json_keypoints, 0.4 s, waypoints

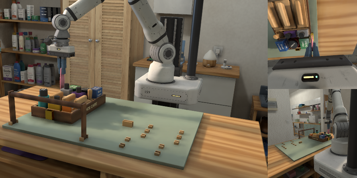R 448 -384 158, 0 0 -100, -3 -100 0, 4. Base. Camera 1525 320 440, -92 -30 -27, -32 95 5
{"arm": {"points": [447.7, -383.6, 277.6, 448.4, -371.6, 157.5, 447.6, -395.8, 157.6]}, "base": [0.0, 0.0, 0.000]}

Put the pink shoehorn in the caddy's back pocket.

{"arm": {"points": [447.8, -383.7, 268.3, 448.2, -373.6, 148.3, 447.4, -393.8, 148.3]}, "base": [0.1, 0.0, 0.000]}
